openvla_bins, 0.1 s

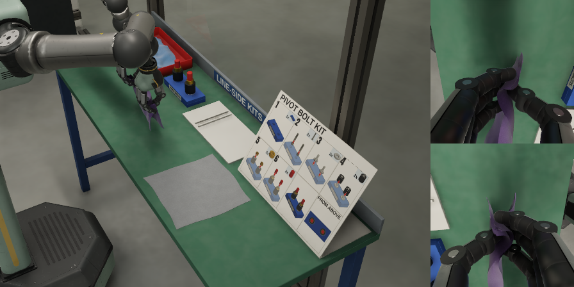R -215 -124 1860, 0 76 65, -86 32 -39, 0, tips 0 -8 143, 23 0 143, 0 8 148, -23 -4 144. L -304 -226 1981, -1 76 64, 85 -33 40, 0, tips 0 15 143, 23 7 143, 0 -2 147, -23 4 143. Base. Camera 1224, 0 -77 -64

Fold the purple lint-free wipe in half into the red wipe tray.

128 128 128 128 128 128 0 128 128 128 128 128 128 128 128 128 128 128 128 128 128 128 128 128 128 0 128 128 128 128 128 128 128 128 128 128 128 128 128 152 128
